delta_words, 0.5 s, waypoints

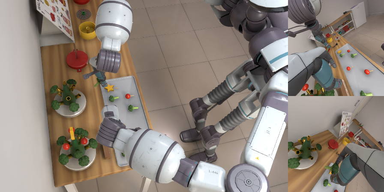R -113 1099 772, 10 99 -6, -43 10 90, 23, tips 22 27 153, 22 87 155, 9 55 79. L -45 1099 533, 1 100 5, 23 5 -97, 29, tips 21 -24 153, 22 -92 154, 9 -55 93. Base. Camera 1279, 7 85 53, 100 -8 0

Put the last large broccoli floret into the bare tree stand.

R left 52 down 51 near 10 cw 19 tipright 2 close 15t500508499i501492498m500500500 L right 43 down 94 near 52 tipnear 2 cw 8 tipright 6 close 1t500499500i500500500m500500500 B500500500
